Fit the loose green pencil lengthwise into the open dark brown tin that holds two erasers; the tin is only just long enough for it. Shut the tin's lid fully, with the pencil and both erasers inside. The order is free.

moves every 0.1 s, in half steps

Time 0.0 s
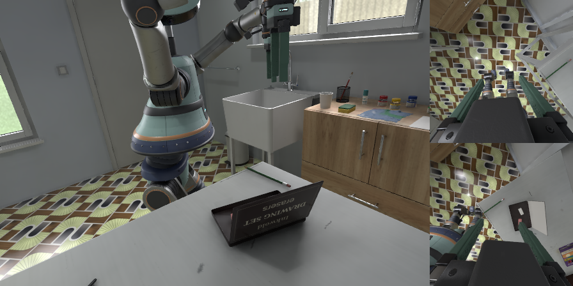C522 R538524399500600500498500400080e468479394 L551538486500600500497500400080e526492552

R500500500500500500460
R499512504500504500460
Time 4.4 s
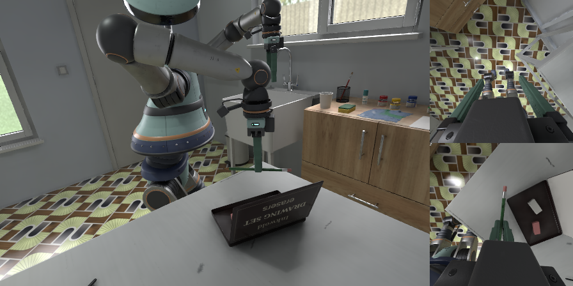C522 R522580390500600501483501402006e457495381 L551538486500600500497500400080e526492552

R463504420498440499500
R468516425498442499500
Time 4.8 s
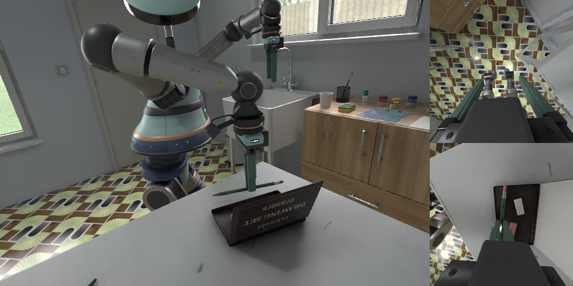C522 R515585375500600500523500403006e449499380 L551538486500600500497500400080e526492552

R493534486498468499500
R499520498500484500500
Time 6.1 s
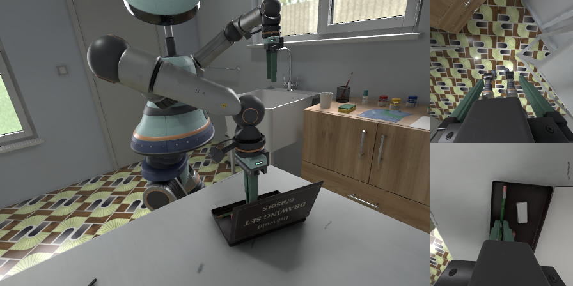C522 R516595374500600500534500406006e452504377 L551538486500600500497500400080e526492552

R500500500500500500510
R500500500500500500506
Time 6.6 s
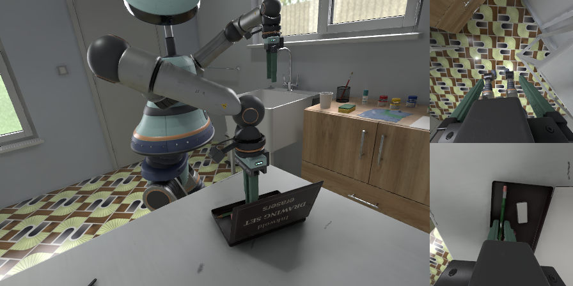C522 R516595374500600500534500406012e452504377 L551538486500600500497500400080e526492552

hold
R502462492500502500540
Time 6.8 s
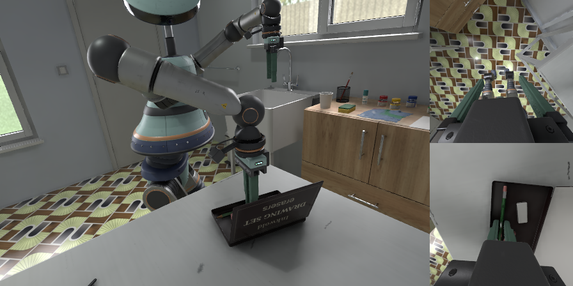C522 R516595374499600500533500406012e452504377 L551538486500600500497500400080e526492552

R506424485500502500540
R507406475500500500540
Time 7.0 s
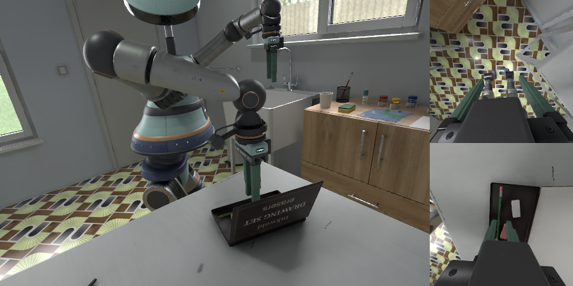C522 R516585372500600500533500406025e450502378 L551538486500600500497500400080e526492552

R506408469500500500540
R510408463500500500540e497482510
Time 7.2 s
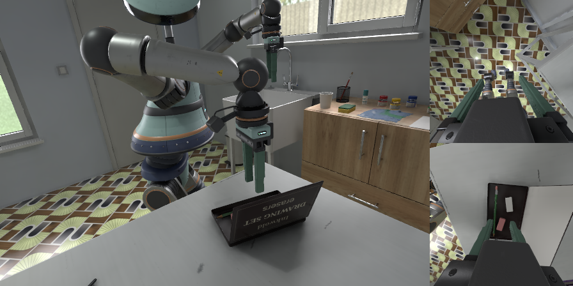C522 R517575368500600500533500406043e448500379 L551538486500600500497500400080e526492552

R511412457500500500540e509486506
R518434441500500500532e522500495
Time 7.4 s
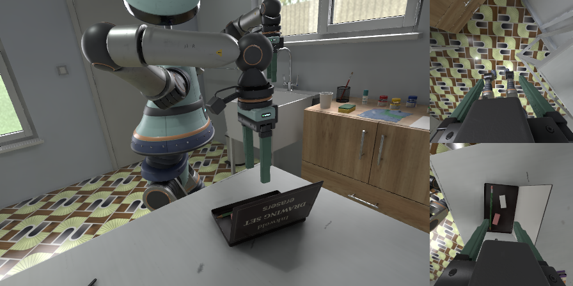C522 R519565363500600500533500406061e449498380 L551538486500600500497500400080e526492552

R523460428e537514487
R522486433e539518486
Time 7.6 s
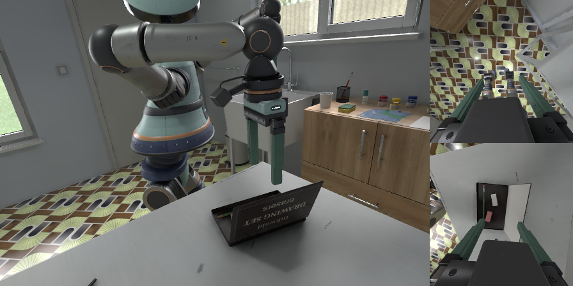C522 R521562355500600500533500406079e453500379 L551538486500600500497500400080e526492552

R517500453e530516489
R509502475
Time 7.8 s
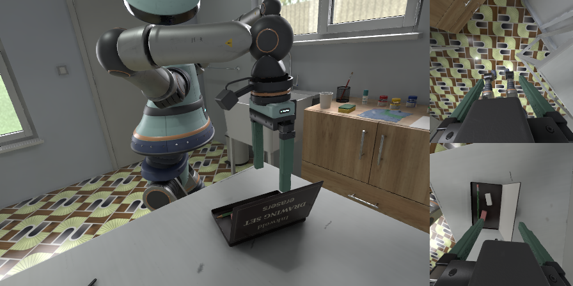C522 R523562350500600500533500406080e456502378 L551538486500600500497500400080e526492552

hold
hold
R500500500500500500500
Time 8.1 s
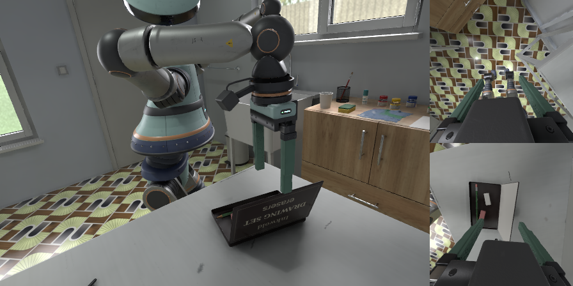C522 R523562350500600500533500406080e457502377 L551538486500600500497500400080e526492552

hold
hold
R502522501
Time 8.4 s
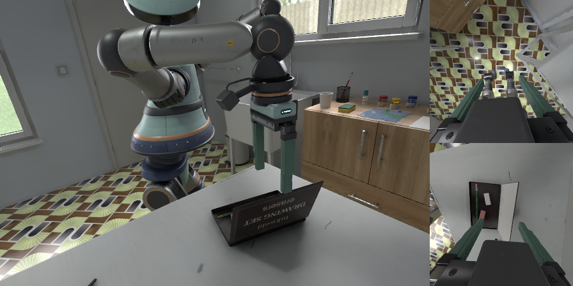C522 R523562350500600500533500406080e457502377 L551538486500600500497500400080e526492552

R502544499
R500554500
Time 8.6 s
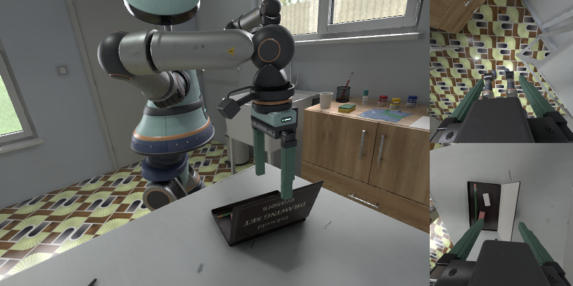C522 R523567350500600500533500406080e457504377 L551538486500600500497500400080e526492552

R498548506
R494522521
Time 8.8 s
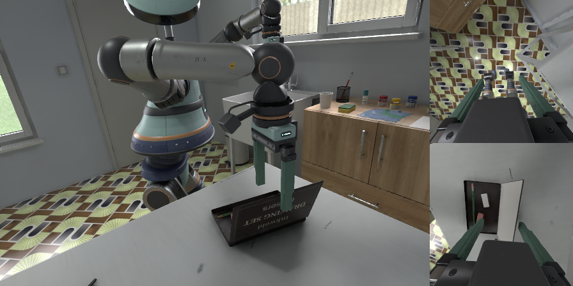C522 R523571350500600500533500406080e457506376 L551538486500600500497500400080e526492552

R486494536
R481478549
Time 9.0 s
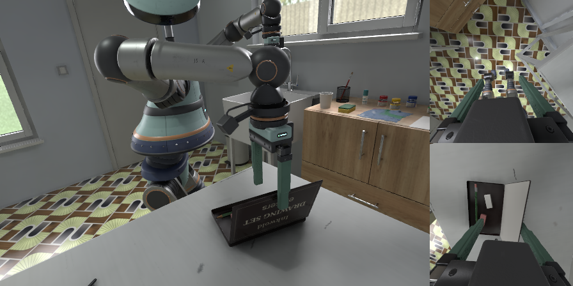C522 R522572354500600500533500406080e454504377 L551538486500600500497500400080e526492552

R479478556
R479488563e470468521
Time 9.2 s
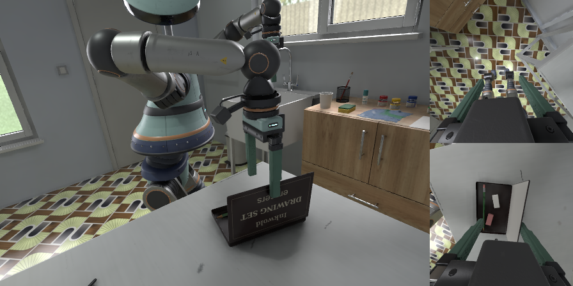C522 R519569360500600500533500406080e451501379 L551538486500600500497500400080e526492552

R478502569e472472519
R476516566e475480516
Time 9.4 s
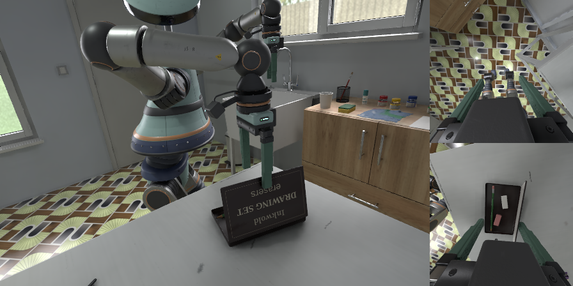C522 R518569366500600499533499406080e448497381 L551538486500600500497500400080e526492552

R477530562
R479542556
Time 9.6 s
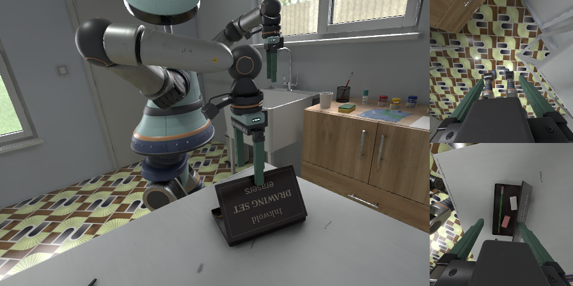C522 R515573374500600500533499406080e445496382 L551538486500600500497500400080e526492552

R483552549
R487560540
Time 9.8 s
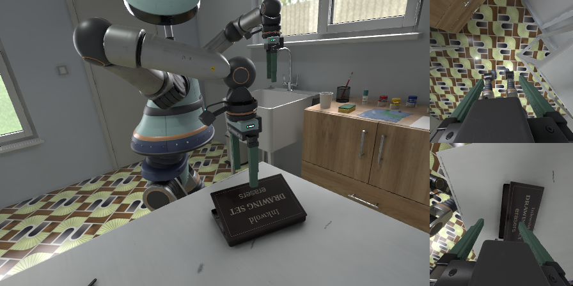C522 R513578380500600500533500406080e445496383 L551538486500600500497500400080e526492552

R490562530
R493556519
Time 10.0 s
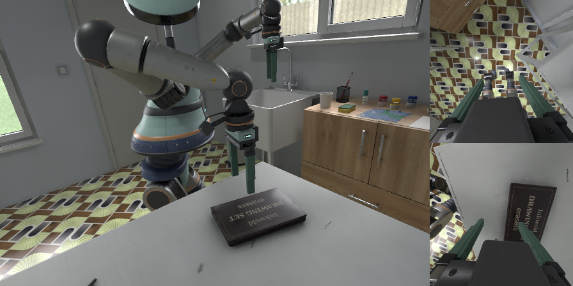C522 R511585384500600500533500406080e446497382 L551538486500600500497500400080e526492552

R497546512
R498536506
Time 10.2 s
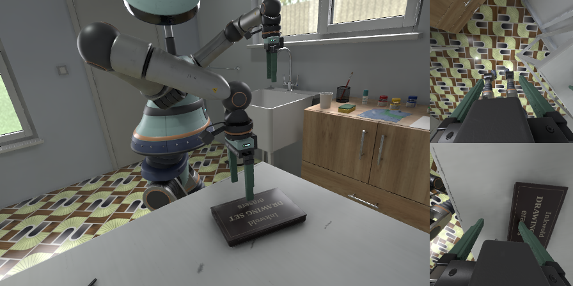C522 R511590385500600500533500406080e447498381 L551538486500600500497500400080e526492552

R499528502
R500524500
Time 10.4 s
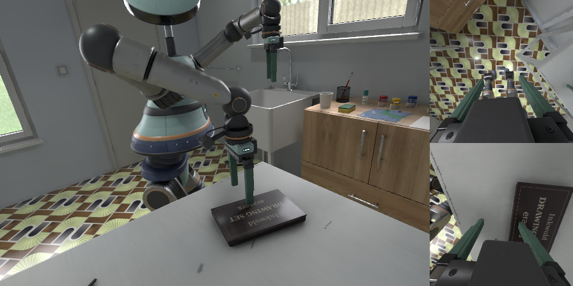C522 R511592385500600500533500406080e448499380 L551538486500600500497500400080e526492552

R500528500
R500528500
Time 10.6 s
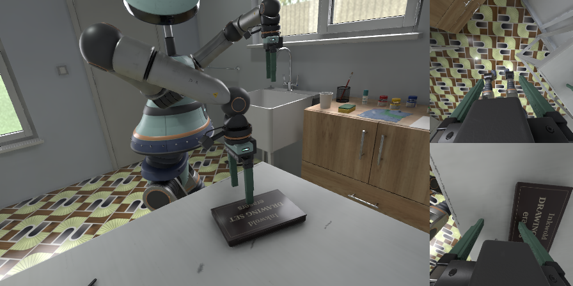C522 R511593385501600498533497406079e448499380 L551538487500600499497499400080e526492552

hold
hold
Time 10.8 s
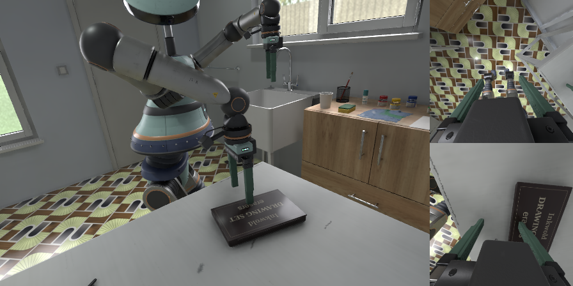C522 R511593385502600496533496406079e448499380 L551538487500600499497499400080e526492552

R498526499
hold
R498522499
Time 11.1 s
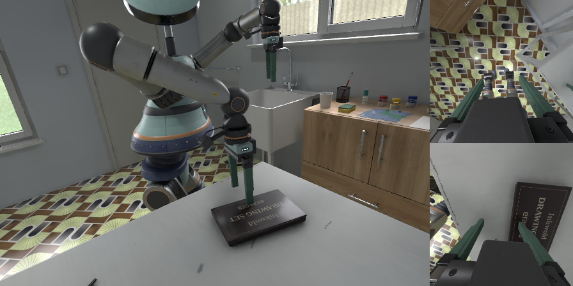C522 R511593385502600496533496406079e448499380 L551538487500600499497499400080e526492552

R498506499
R498482499
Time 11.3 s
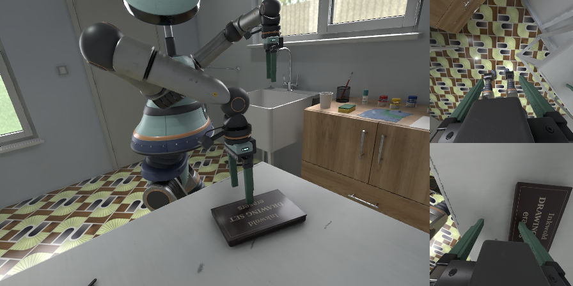C522 R511593385501600497533497406080e448499380 L551539486500600499497499400080e526492552

R495448503
R491420510
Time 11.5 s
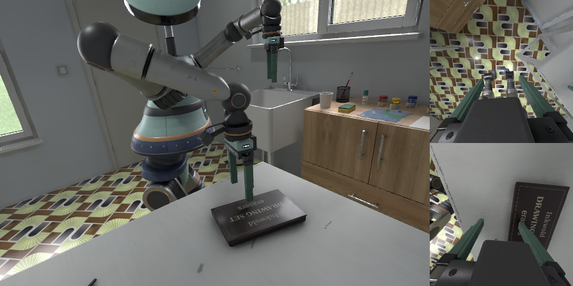C522 R511588385500600499533499406080e446497382 L552539486500600500497500400080e526492552

R484412521
R481418524e462468533
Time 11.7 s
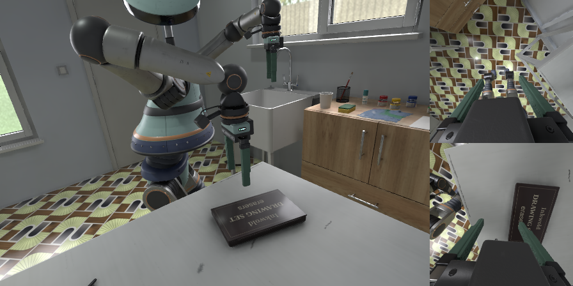C522 R509578387500600500533499406080e442494385 L551538486500600500497500400080e526492552

R482436522
R485456519
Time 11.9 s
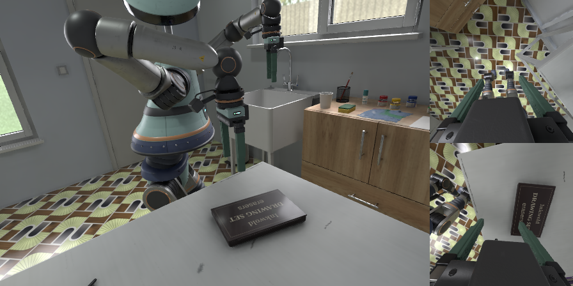C522 R507571390500600500533500406080e438491388 L551538486500600500497500400080e526492552

R491478512
R497494503
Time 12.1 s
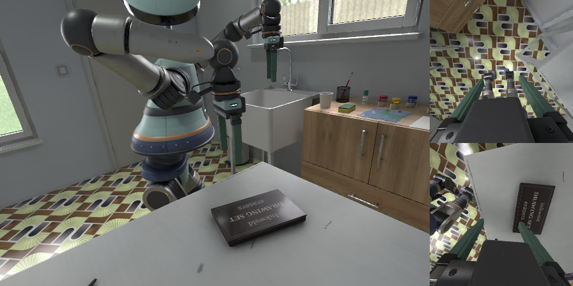C522 R506568391500600500533500406080e436490389 L551538486500600500497500400080e526492552

hold
hold
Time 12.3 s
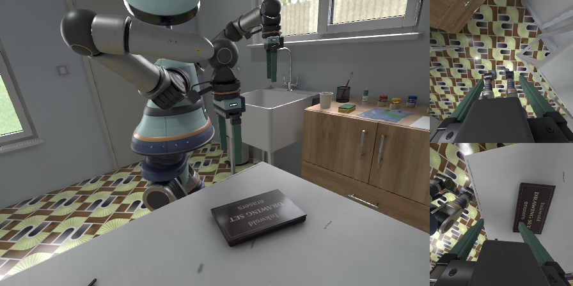C522 R506568391500600500533500406080e436490389 L551538486500600500497500400080e526492552

hold
hold
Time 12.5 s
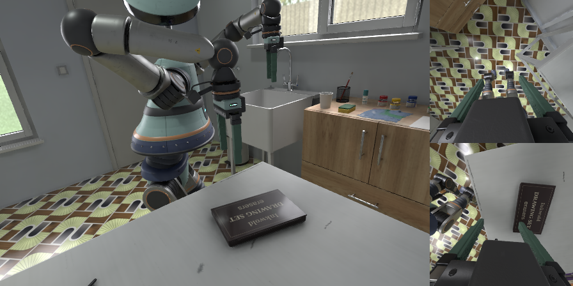C522 R506568391500600500533500406080e436490389 L551538486500600500497500400080e526492552

hold
hold
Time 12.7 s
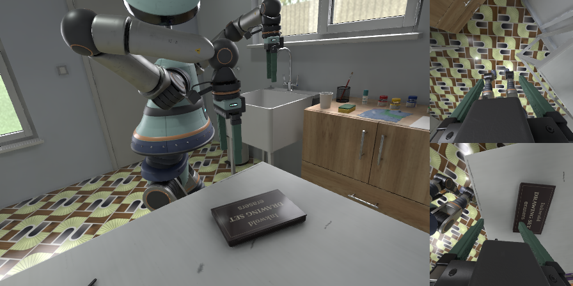C522 R506568391500600500533500406080e437490389 L551538486500600500497500400080e526492552

hold
hold
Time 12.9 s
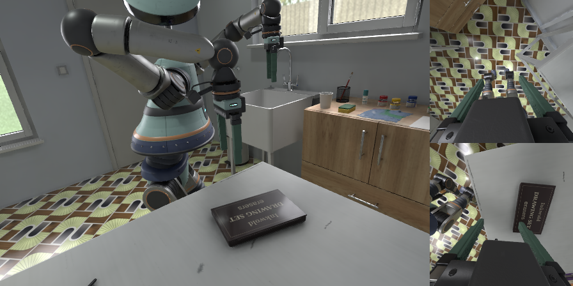C522 R506568391500600500533500406080e437490389 L551538486500600500497500400080e526492552

done
